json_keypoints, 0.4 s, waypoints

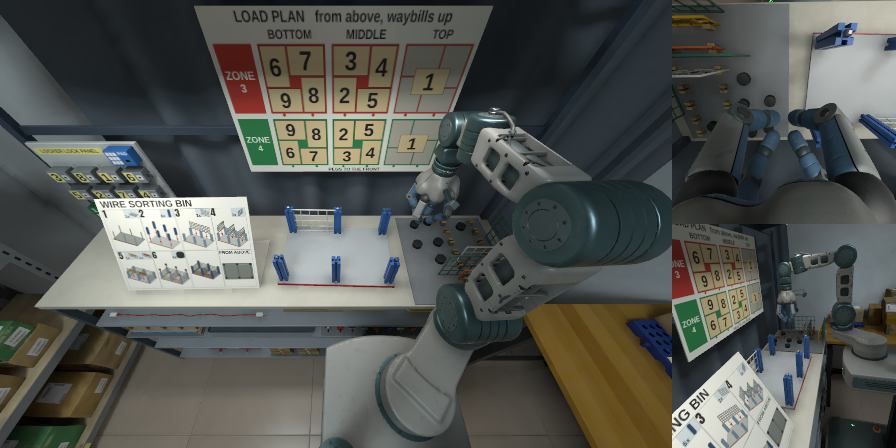R 477 -85 1065, 0 1 -100, 70 71 1, 22, tips 0 -20 157, 21 0 157, 0 21 157, -21 0 157. Base. Camera 18 165 1552, 65 1 -76, 2 -100 0
{"arm": {"points": [476.0, -85.6, 1184.6, 461.8, -99.9, 1064.5, 491.3, -69.8, 1064.8], "thumb": [0.0, -20.2, 157.3], "index": [20.8, 0.0, 157.5], "middle": [0.0, 20.9, 157.0], "ring": [-21.0, 0.0, 157.1]}, "base": [0.0, 0.0, 0.000]}

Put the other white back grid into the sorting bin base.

{"arm": {"points": [440.3, -231.5, 1184.5, 426.0, -246.3, 1064.4, 455.6, -215.9, 1064.6], "thumb": [0.0, -20.1, 157.3], "index": [21.0, 0.0, 156.8]}}
